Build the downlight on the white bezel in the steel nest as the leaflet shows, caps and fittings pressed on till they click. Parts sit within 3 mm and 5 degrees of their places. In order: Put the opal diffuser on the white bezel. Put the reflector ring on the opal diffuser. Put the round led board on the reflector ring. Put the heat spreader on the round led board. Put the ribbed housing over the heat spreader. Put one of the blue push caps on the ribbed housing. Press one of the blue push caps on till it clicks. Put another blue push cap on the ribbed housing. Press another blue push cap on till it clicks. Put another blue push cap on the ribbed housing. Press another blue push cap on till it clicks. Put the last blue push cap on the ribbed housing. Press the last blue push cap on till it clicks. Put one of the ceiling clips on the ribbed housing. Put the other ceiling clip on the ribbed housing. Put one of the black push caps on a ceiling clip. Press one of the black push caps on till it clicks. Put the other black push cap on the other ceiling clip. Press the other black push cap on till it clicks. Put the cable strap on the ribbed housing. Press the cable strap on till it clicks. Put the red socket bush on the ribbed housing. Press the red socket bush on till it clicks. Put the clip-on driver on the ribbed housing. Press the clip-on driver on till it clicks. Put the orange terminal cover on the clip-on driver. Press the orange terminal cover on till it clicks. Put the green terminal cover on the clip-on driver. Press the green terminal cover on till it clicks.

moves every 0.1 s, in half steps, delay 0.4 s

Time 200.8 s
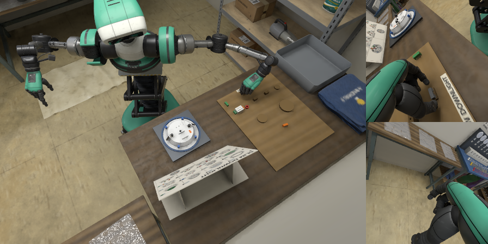C560 R325710413500600500502500400055t515499625i515594625m506543574r490540566l478539560e292705502 L582755451501600500586499551021t515478625i515428626m507457574r490460566l478461560e543720513

hold
Li500506500
Lt500494500i500506500
Lt500499500i500506500
Lt500500499i500507499
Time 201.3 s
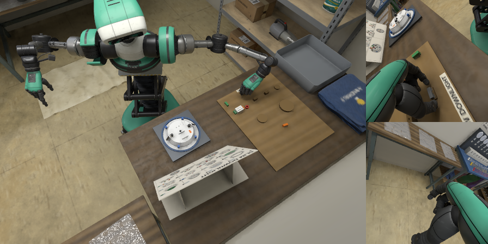C560 R325710413500600500502500400055t515499625i515594625m506543574r490540566l478539560e292705502 L582755451501600500586499551017t515475625i515430626m507457574r490460566l478461560e543720513

Lt500494498i500505498
Lt501488497i501507498m500500498r500500497l501499498
Li501505498m500500497
Li501507498m500500497r500500497l501500497
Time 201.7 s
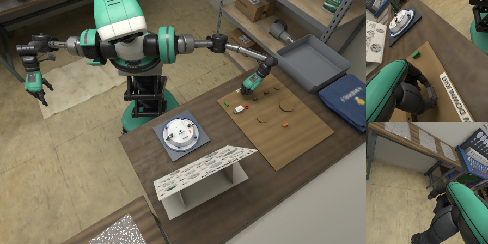C560 R325710413500600500502500400055t515499625i515594625m506543574r490540566l478539560e292705502 L582755451501600500586499551011t515472625i515436626m507457574r490460566l478461560e543720513

Lt501491498m500500497r500500497l500500498
Lm500500497r500500497l500500498
Lm500500497r500500497l500500498
L500492500
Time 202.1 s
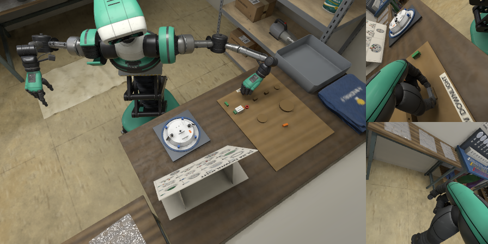C560 R325710413500600500502500400055t515499625i515594625m506543574r490540566l478539560e292705502 L582755451501600500586499551009t515471625i515436626m507457572r490460564l479460558e543720513

L500478500m500500497r500499498l501499498
L497458497
L490440492
L469436481m500499498r500499498l500499498e505486498
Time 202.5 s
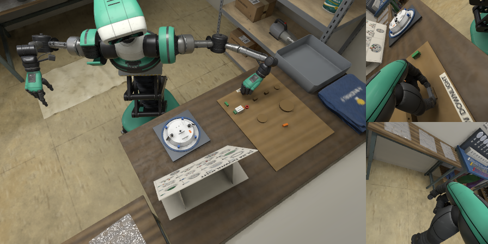C560 R325710413500600500502500400055t515499625i515594625m506543574r490540566l478539560e292705502 L582755451501600500586499551009t515471625i515436625m507457568r490460560l479460555e543720513

L440442465502500501500
L418458451
L406474442
L402490441
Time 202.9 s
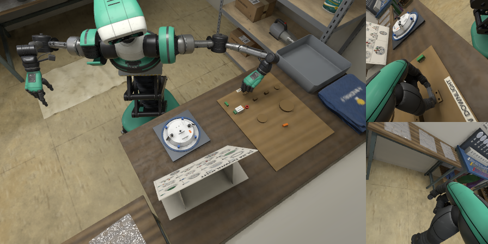C560 R325710413500600500502500400055t515499625i515594625m506543574r490540566l478539560e292705502 L580746449501600500586499551009t515471625i515436625m507457566r490459559l479459554e544718512

L402496441
L402498441e502498494
L402496441499500504500e505488491
L402496441
